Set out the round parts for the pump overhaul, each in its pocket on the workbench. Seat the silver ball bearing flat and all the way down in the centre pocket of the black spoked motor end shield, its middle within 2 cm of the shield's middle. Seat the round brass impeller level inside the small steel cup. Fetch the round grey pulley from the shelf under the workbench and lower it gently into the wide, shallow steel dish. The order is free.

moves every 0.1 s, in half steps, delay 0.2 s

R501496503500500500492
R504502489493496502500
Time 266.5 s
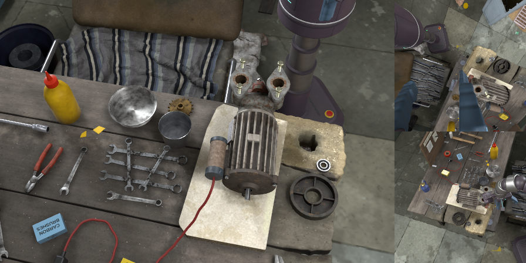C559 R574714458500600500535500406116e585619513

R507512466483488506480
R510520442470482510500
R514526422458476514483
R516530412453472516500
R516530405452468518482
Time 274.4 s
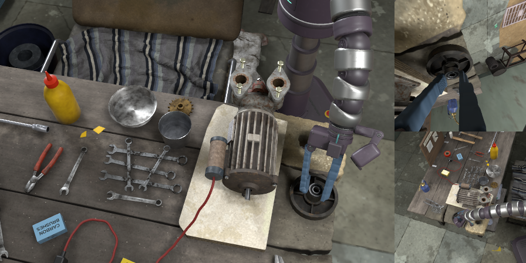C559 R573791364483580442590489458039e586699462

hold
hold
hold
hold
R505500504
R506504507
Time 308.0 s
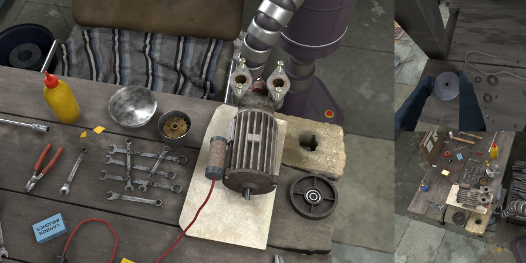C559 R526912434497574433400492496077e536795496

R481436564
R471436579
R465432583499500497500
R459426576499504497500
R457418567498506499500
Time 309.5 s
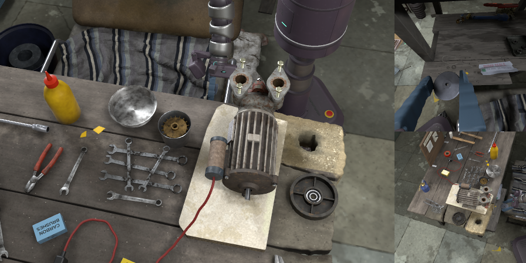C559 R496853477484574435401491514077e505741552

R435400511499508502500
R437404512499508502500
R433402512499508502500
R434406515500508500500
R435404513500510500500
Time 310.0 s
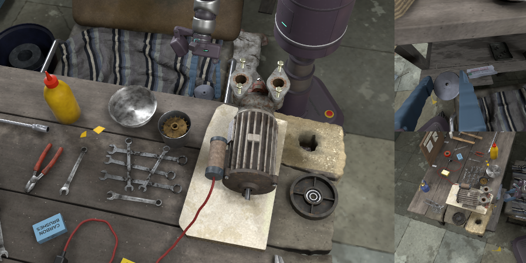C559 R481830481480574436402491520077e505719562

R435402513499510502500e511422487
R435404513499510502500e511436500
R435402513497510501500
R434402510497510501500
R436408505497510501500
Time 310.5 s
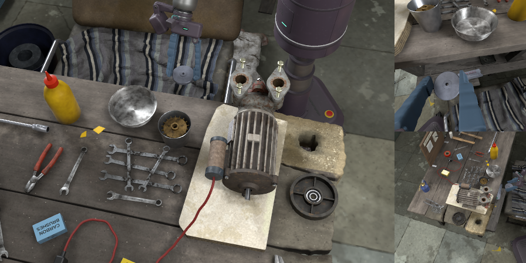C559 R462803484475574438404491527077e507695555

R430416487497510501500
R424426464497508501500
R427454439497508501500
R434478416495508502500
R439494403494506504500
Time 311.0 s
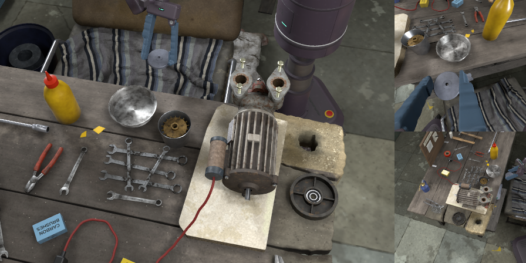C559 R444780482472575441406491534077e510684545

R447506400494504504500
R452512399494504504500
R458520406
R471530431
R486534460
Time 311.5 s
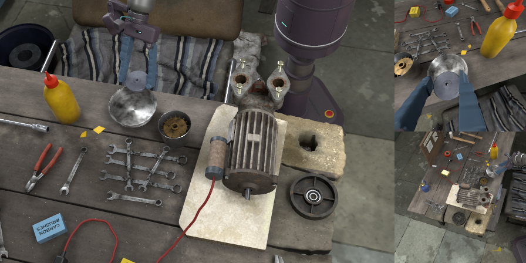C559 R429780458469576443408491538077e500698532

R496520483495502502500
R500506496
hold
R501498503
hold
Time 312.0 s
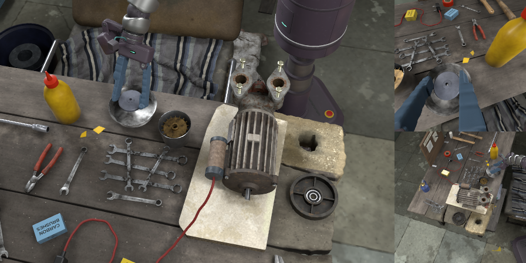C559 R425787448468574441408491539077e496709527

hold
R502498501
R503502499
R503506497
R503508499
R502506501
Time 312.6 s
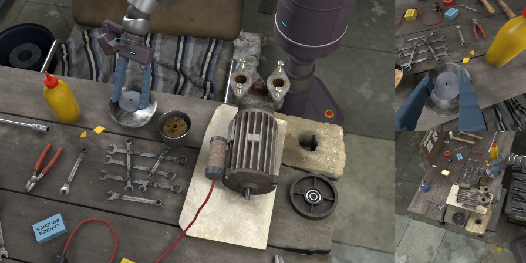C559 R425788447468574441408491539077e496709527

R501506503
R501506503
R501506503
R501506503
R502506501
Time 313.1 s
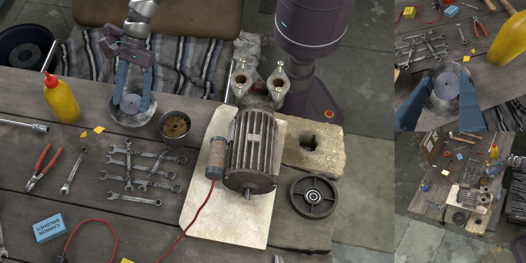C559 R425791447468574441408491539077e495712526

R502506501
R504506501
R503506503
R501508503
R501508503
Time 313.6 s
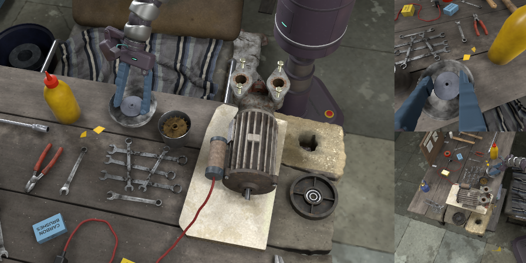C559 R425794447468574441408491539077e495714526

R504508501
R503508503
R501496503
hold
hold
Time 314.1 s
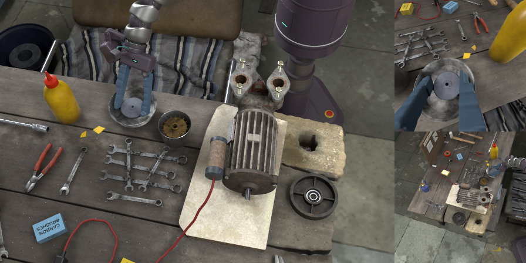C559 R425797447468574441408492539077e494715526

R504496501
hold
hold
R504496501500500500510
R504496501500500500506
hold
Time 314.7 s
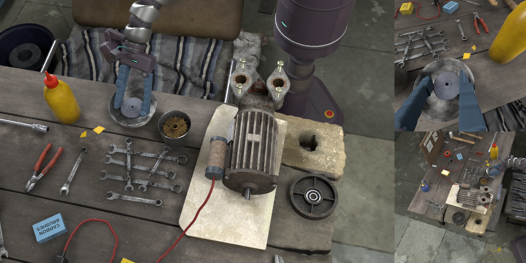C559 R425796447468574441408491539077e494715526

R501482503
R499460504
R504440512
R510428523
R518424542
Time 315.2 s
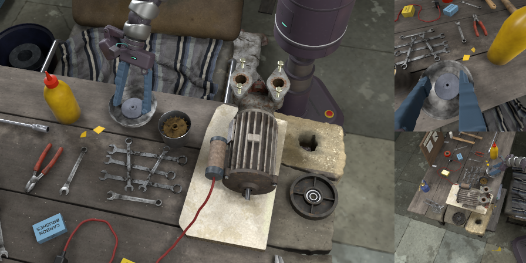C559 R425793447468574441408491539083e495713526

R526428555
R524434554
R521450545
R515472527
hold
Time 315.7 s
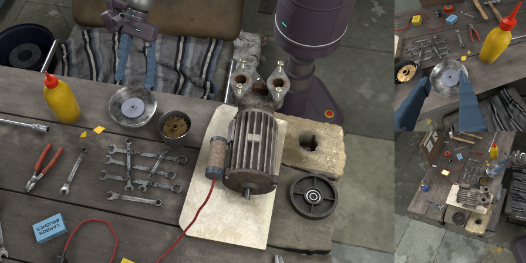C559 R429774458467573441409491539083e502694532

hold
hold
hold
hold
hold
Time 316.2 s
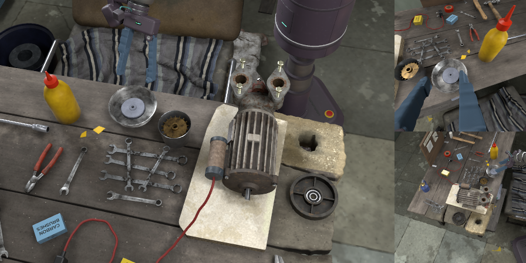C559 R431771461468574441408491539083e504690534

R504498501
hold
hold
hold
hold
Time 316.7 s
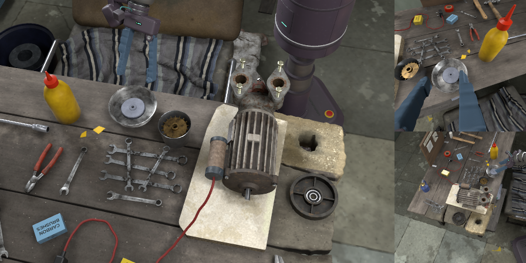C559 R431771461468574441408491539083e504690534

hold
hold
hold
hold
hold
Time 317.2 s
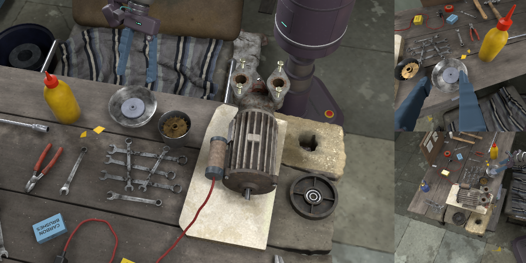C559 R431771461468574441408491539083e504690534

done
